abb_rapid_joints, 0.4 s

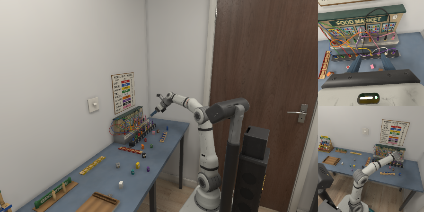R joints 26 7 83 34 57 -51, 626 -158 190, 69 19 -70, 26 -97 0, 60. Torso joints 148. Base. Camera -205 836 622, 59 -76 -27, -79 -61 -1
MoveAbsJ [25.8,7.2,83.1,34.1,57.1,-51.4], vmax, fine, tool0;
g_MoveTo 59.7;
Set_torso [148.4];
Set_base [0.0,0.0,0.0];

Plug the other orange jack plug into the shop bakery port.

MoveAbsJ [31.1,1.7,87.7,36.2,61.1,-55.7], vmax, fine, tool0;
Set_base [0.1,0.0,0.0];
